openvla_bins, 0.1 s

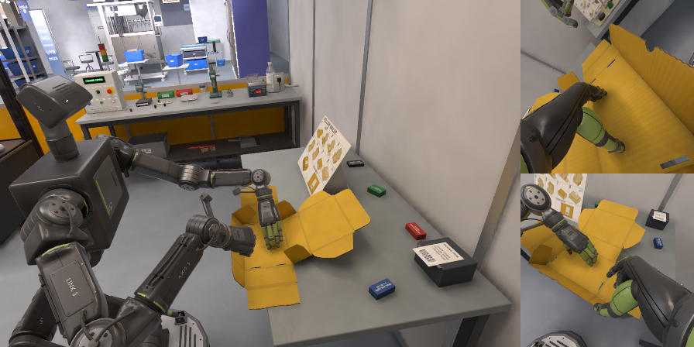R -65 219 898, -13 56 82, 96 -12 24, 40, tips 15 9 125, 15 84 126, 6 44 75, -10 41 66, -22 39 59. L 32 236 1115, 19 87 46, -7 -45 89, 96, tips 15 12 122, 21 -106 124, 4 -106 125, -13 -107 122, -28 -105 102. Base. Camera 1530, -8 -88 -47

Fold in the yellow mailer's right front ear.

115 137 123 134 116 133 105 128 128 128 128 128 128 128 128 128 128 128 128 128 128 128 128 128 128 128 128 128 233 128 128 128 128 128 128 128 128 128 128 128 128 128 128 128 128 128 128
